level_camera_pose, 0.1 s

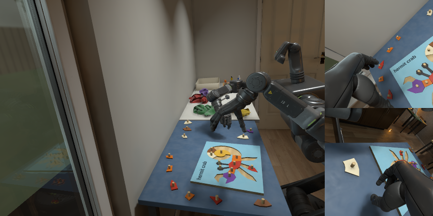R 361 560 1211, 4 100 -4, 34 -6 -94, 12, tips 15 28 124, 15 66 126, 6 43 74, -10 40 66, -22 39 60. L 233 357 752, 0 100 0, 89 0 -45, 96, tips 15 12 123, 21 -106 124, 4 -106 125, -13 -107 122, -28 -104 102. Base. Camera 639, -3 30 95, 99 11 0
R590640553504600496534494406012t500500500i500500500m500500500r500500500l500500500 L558589438500600500589500455096t500500500i500500500m500500500r500500500l500500500 B500500500

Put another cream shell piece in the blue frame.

R592640552504600496538495407012
